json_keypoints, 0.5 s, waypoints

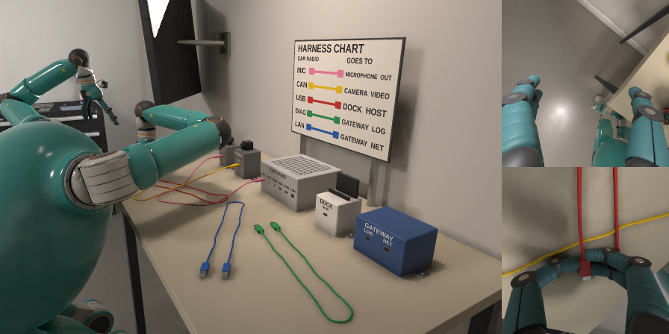R 351 90 0, -7 -3 -100, -93 -37 7, 10, tips 0 -16 129, 12 7 131, -12 15 130. L 340 419 165, 24 9 -97, 33 -94 0, 126, tips 0 75 145, 12 -74 147, -12 -74 147. Base. Camera -184 -991 432, 65 69 -31, 73 -68 0
{"right": {"points": [359.2, 94.0, 119.8, 364.9, 95.2, -1.0, 337.4, 84.4, 1.2], "thumb": [0.0, -16.1, 128.9], "index": [11.5, 6.6, 130.8], "middle": [-11.5, 14.5, 129.7]}, "left": {"points": [311.0, 408.7, 280.7, 364.2, 350.1, 164.5, 315.5, 487.9, 164.7], "thumb": [0.0, 75.1, 145.4], "index": [11.5, -74.1, 146.5], "middle": [-11.5, -74.1, 146.5]}, "base": [0.0, 0.0, 0.000]}

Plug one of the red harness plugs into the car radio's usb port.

{"right": {"points": [360.0, 94.1, 142.6, 361.5, 93.7, 22.1, 343.0, 86.4, 23.6], "thumb": [0.0, -10.7, 126.8], "index": [11.5, 1.3, 128.2], "middle": [-11.5, 11.9, 129.4]}, "left": {"points": [311.1, 408.7, 280.6, 364.3, 350.2, 164.5, 315.6, 487.9, 164.7]}, "base": [-0.4, -0.3, 0.000]}
